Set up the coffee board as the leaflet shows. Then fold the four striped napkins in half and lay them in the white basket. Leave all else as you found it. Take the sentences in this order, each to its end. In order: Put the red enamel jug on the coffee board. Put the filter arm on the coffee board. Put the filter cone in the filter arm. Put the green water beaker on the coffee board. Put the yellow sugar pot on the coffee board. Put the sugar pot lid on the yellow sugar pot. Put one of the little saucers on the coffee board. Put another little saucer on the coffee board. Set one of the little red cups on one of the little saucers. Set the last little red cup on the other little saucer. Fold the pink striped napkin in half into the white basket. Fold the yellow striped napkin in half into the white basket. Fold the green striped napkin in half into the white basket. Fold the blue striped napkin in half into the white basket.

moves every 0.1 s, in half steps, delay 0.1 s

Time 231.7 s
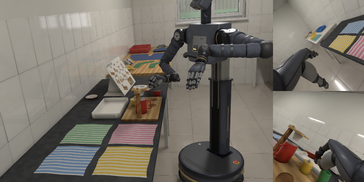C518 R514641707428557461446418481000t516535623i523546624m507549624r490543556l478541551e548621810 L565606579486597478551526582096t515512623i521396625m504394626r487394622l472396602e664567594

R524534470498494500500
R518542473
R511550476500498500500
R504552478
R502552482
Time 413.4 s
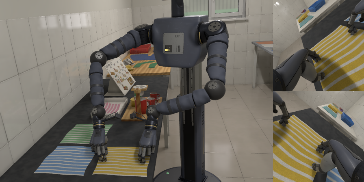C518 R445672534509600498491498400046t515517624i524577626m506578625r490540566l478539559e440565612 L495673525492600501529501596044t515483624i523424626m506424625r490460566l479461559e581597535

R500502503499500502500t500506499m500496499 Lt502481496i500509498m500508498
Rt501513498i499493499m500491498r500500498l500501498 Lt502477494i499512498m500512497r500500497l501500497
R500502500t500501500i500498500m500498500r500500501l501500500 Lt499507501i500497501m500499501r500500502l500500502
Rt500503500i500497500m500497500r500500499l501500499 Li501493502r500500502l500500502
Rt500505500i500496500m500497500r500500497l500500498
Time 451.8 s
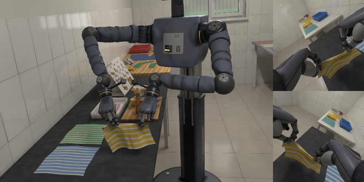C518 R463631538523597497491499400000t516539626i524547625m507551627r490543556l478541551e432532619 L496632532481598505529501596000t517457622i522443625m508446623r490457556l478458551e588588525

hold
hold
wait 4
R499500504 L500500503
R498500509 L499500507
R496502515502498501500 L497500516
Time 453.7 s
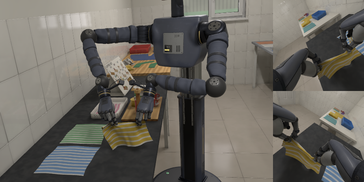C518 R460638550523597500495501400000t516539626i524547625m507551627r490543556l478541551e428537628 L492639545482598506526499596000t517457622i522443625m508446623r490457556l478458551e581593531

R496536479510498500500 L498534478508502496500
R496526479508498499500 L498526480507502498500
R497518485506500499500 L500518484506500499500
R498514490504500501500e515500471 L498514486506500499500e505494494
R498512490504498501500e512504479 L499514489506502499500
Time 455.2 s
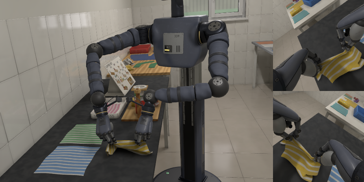C518 R457655536524595519499520402000t516539626i524548625m507551627r490543556l478541551e436554613 L490655531488596525530480593000t517457622i522443625m508446624r490457556l478458551e583593530

R495528468510496500500 L495528471510502498500
R495530468510496500500 L494526469510502498500
R495528468510498500500 L495528468510502498500
R495526468510498500500 L496528466510502498500
R495524468510498500500 L496524466510500498500
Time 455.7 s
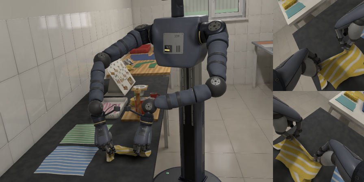C518 R456662528523593529502530405000t516539626i524548625m507551627r490543556l478541551e446566604 L489663523491594534531470590000t517457622i522443625m508446624r490457556l478458551e581592530

R494522469509498502500 L495518471510500498500
R493516474506498502500 L496516473508502499500
R495510483 L496514476506502499500
R498506493502500501500e567522471 L499508482504500498500
L499502492
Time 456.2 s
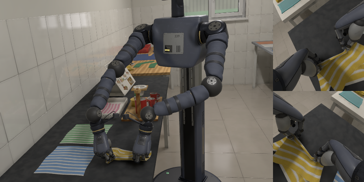C518 R455667521523591535503535406000t516539626i524548625m507551627r490543556l478541551e465577593 L488668516493591541531463587000t517457622i522443625m508446624r490457556l478458551e576592531

L498500499500500500500
hold
L502500501
hold
hold
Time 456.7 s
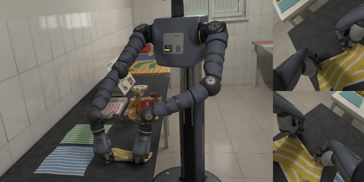C518 R455667522523591535503536407000t516539626i524548625m507551627r490543556l478541551e470578590 L488668515493591541531463587000t517457622i522443625m508446624r490457556l478458551e575591532

hold
hold
hold
R496498505499500502500t503533485i496489495m498485491r499500501l500500501
R500492516497502500500t501514493i499501499m499498495r500498503l501498502 L500500503
R503488518496502499500t500494498i501514500m500513499r500498505l501498505
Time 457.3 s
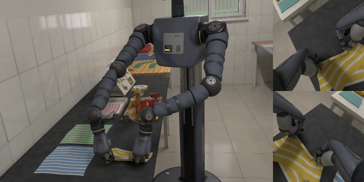C518 R455667522522591535503535406000t515540626i524549625m506551627r490542556l478541551e467578592 L488668515493591541531463587000t517457622i522443625m508446624r490457556l478458551e575591532

R503492512t500487499i501516500m501515499r500498508l501498507 L500498503
Rt500483500i499515499m500514500
Rt499491501i499507500m500506500r500500504l500500503
Rm500501500
Rr500500501l500500501
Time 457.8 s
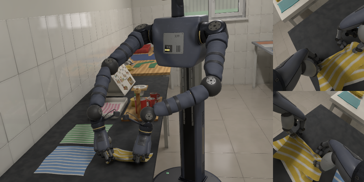C518 R456666524523592533502534406026t515526624i524567625m506567625r490540565l479539559e456574598 L488668515493591541531463587000t517457622i522443625m508446624r490457556l478458551e576591532

Rt500501500i500499500
L497498503
hold
hold
L500500500
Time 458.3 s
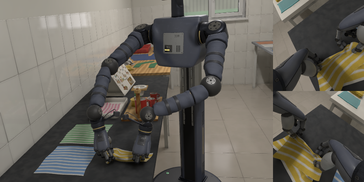C518 R456666524523592533502534406025t515527624i523566625m506567625r490540566l479539560e456574598 L488668516493591541531463587000t517457622i522443625m508446624r490457556l478458551e575591532

hold
hold
R500496500
R500490500497500500500t500498500i500502500m500502500e486486502
R496484499
R493480502494500501500t500497500i500502500m500502500
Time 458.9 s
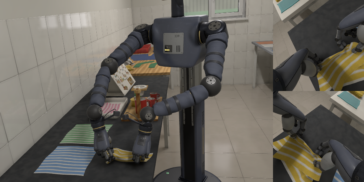C518 R456664524523592532502533405026t515526624i524567625m507568625r490540566l479539560e454572598 L488668516493591541531463587000t517457622i522443625m508446624r490457556l478458551e575591532

R493478505493502502500
R490478510492502504500i500502500m500502500
R490478512488502506500
R489478517486502504500t500498500i500502500m500502500
R488480518486504504500
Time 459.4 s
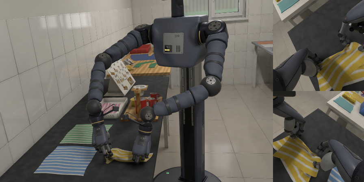C518 R453659525520595525500526403031t515524624i524570625m507570625r490540566l479539560e446566603 L488668516493591541531463587000t517457622i522443625m508446624r490457556l478458551e575591532

R487482520486504504500t500497500i500502500m500502500
R487486526486502504500
R486490527486502504500t501498500i500502500m500502500e472468529
R485492529489502504500e477470525
R486494527489502504500t500498500i500502500m500501500e479482529
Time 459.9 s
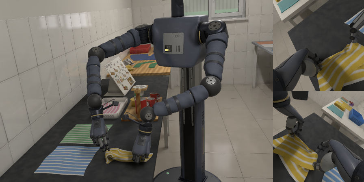C518 R449655531516598511496512401037t515521624i524573625m507573625r490540566l479539560e436556613 L488668516493591541531463587000t517457622i522443625m508446624r490457556l478458551e575591532

R488496524490502502500t500499500e482492529
R492498519493502502500e487494523
R494498511494500501500e491500518
R498498506497500500500e494502513
R500500503e497504510
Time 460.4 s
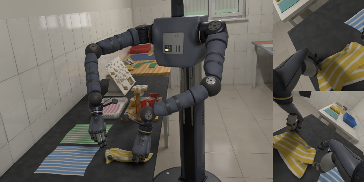C518 R447654536514599504495505400039t515520624i524574625m507574625r490540566l479539560e433555619 L488668516493591541531463587000t517457622i522443625m508446624r490457556l478458551e575591532

hold
hold
hold
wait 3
L503500500
hold
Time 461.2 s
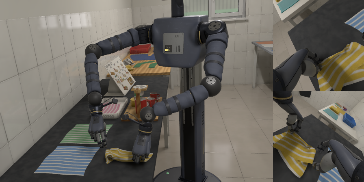C518 R447654536514599504495505400039t515520624i524574625m507574625r490540566l479539560e432556620 L488668516493591541531463587000t517457622i522443625m508446624r490457556l478458551e575591532

hold
L500500500
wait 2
R502500501499500502500e499504502 L503500500
R504500501e498508509 L508498496
R504500501e498508509 L514498496499500502500
R507500501e499504507 L517498495497500500500
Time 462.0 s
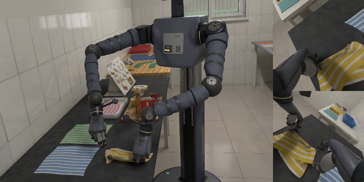C518 R447654536514599504495504400039t515520624i524574625m507574625r490540566l479539560e432557620 L489668515493591541531463587000t517457622i522443625m508446624r490457556l478458551e576592531

R510500500499500502500 L519500495497500500500
R511500499 L522498492496500502500
R511500499499500502500 L525498492496500502500e528496487
R513500500499500502500 L525498492496500502500
R512500502499500502500 L526498490
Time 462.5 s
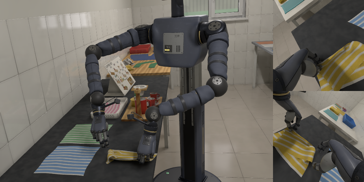C518 R449654536513599503495504400039t515520624i524574625m507574625r490540566l479539560e432557621 L494667514492592538531466589000t517457622i522443625m508446624r490457556l478458551e583591529

R512500502497500500500 L527498491497498500500
R512500502497500500500 L525498492494498501500
R512500502 L525500492
R512500502497500500500 L525500492497500500500
R512498502 L524498489497500500500
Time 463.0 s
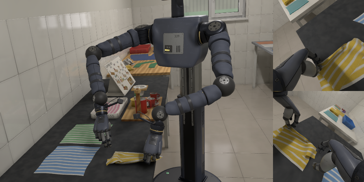C518 R452655536512599501495502400039t515520624i524574625m507574625r490540566l479539560e432559622 L500667511491593535531469590000t517457622i522443625m508446624r490457556l478458551e590591527

R510500503 L522498492496500502500
R509500502499500502500 L519498492
R507500501 L515500494497500500500
R504500501 L511500496
R503500500498500499500 L507500498
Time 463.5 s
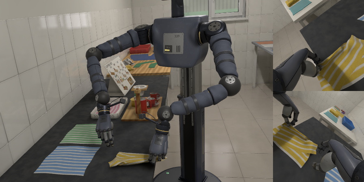C518 R455654536511599500495500400039t515520624i524574625m507574625r490540566l479539560e432561624 L506667508490594532531472591000t517457622i522443625m508446624r490457556l478458551e595591527

R503500500
hold
L502500501
hold
hold
R504504498502500501500
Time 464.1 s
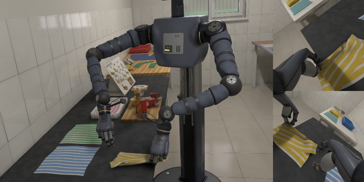C518 R455655536512599499495500400039t515520624i524574625m507574625r490540566l479539560e432562624 L507667508490594532531472591000t517457622i522443625m508446624r490457556l478458551e596591527

R508508496504500501500
R517514491506500502500
R523518488507500503500e518504465
R531526484512498504500e525504453
R531528481513498506500
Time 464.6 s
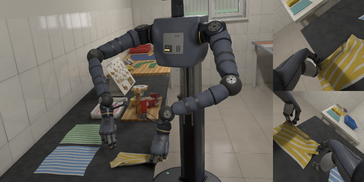C518 R459658534510599504495505400039t515520624i524574625m507574625r490540566l479539560e434563620 L507667508490594532531472591000t517457622i522443625m508446624r490457556l478458551e596591527

R531534484512500504500
R526536487510500503500
R515536494
R507534498
R502526501500500500500
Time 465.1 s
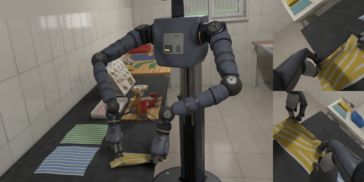C518 R465667531507599513495514401039t515520624i524574625m507574625r490540566l479539560e442567610 L507667508490594532531472591000t517457622i522443625m508446624r490457556l478458551e596591527

R500516500
R500512500
R500510500
R502506504
R504502508
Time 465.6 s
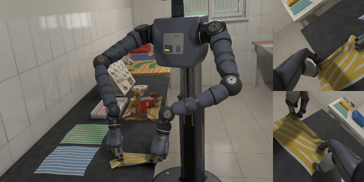C518 R465671531507599513495514401039t515520624i524574625m507573625r490540566l479539560e444571609 L507667508490594532531472591000t517457622i522443625m508446624r490457556l478458551e596591527

R504500514m500501500
R506500515
R506500515
R506500515
R507500513
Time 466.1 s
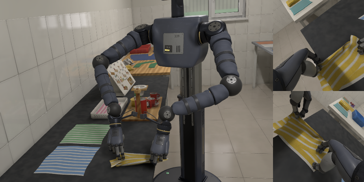C518 R467671535507599513495513401040t515520624i524574625m507575625r490540566l479539560e442571611 L507667508490594532531472591000t517457622i522443625m508446624r490457556l478458551e596591527

R509500515m499500501e495496506
R507500513
R507500513
Rm500499500
hold
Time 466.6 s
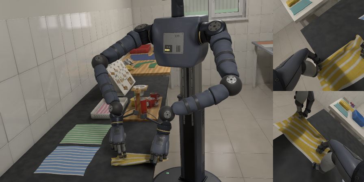C518 R469671538507599513495513401040t515520624i524574625m506575626r490540566l479539560e441571614 L507667508490594532531472591000t517457622i522443625m508446624r490457556l478458551e596591527

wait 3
Rm501499500
R503502505
R505502509
R507500513
R507500513
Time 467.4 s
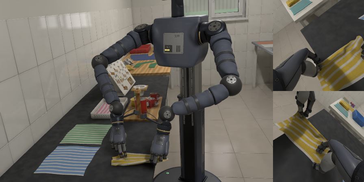C518 R470671539507599513496513401040t515520624i524574625m507574625r490540566l479539560e440572615 L507667508490594532531472591000t517457622i522443625m508446624r490457556l478458551e596591527

R509500515
R510500513
R508500512
R508500512
R510500513m499501499
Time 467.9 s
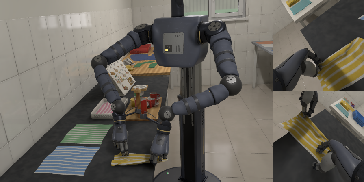C518 R472671543507599513495513401039t515520624i524574625m507574625r490540566l479539560e439573618 L507667508490594532531472591000t517457622i522443625m508446624r490457556l478458551e596591527

R510500513
R507500511
R505500507
Rm500500501
R502500501
